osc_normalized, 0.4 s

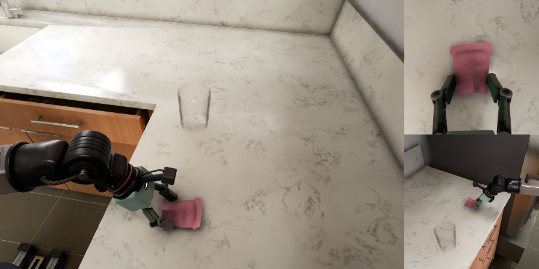R 866 266 998, 53 7 -84, 12 -99 0, 60. Camera 967 39 1504, -9 69 -72, 99 15 2

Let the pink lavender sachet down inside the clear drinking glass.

[0.003, -0.003, 0.014, 0.004, 0.004, 0.000, 0.15]
